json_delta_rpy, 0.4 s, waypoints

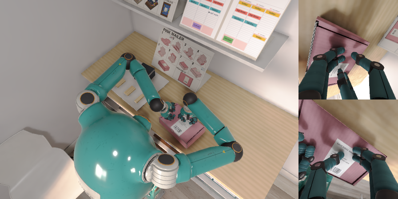R 405 -107 89, 1 0 -100, 50 -87 1, 19, tips 0 -18 145, 12 18 146, -12 17 146. L 389 -9 100, 46 -8 -89, 86 28 42, 14, tips 0 16 146, 12 -16 148, -12 -14 147. Base. Camera -91 -382 1190, 35 42 -84, 66 -74 -9

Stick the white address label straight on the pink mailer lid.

{"right": {"position": {"x": -5.0, "y": -0.9, "z": 24.7}, "rotation": {"roll": -0.1, "pitch": 0.6, "yaw": 0.0}, "grip": 0.16, "thumb": {"thumb_x": 0.0, "thumb_y": -0.9, "thumb_z": 1.3}, "index": {"index_x": 0.0, "index_y": -0.3, "index_z": 0.7}, "middle": {"middle_x": 0.0, "middle_y": 0.4, "middle_z": 0.6}}, "left": {"position": {"x": -3.2, "y": 8.6, "z": 19.0}, "rotation": {"roll": -2.6, "pitch": 1.1, "yaw": 1.7}, "thumb": {"thumb_x": 0.0, "thumb_y": 0.1, "thumb_z": 0.0}, "index": {"index_x": 0.0, "index_y": 1.0, "index_z": -1.0}, "middle": {"middle_x": 0.0, "middle_y": 0.1, "middle_z": 0.0}}, "base": {"forward": -0.1, "left": 0.1, "turn_left": 0.0}}
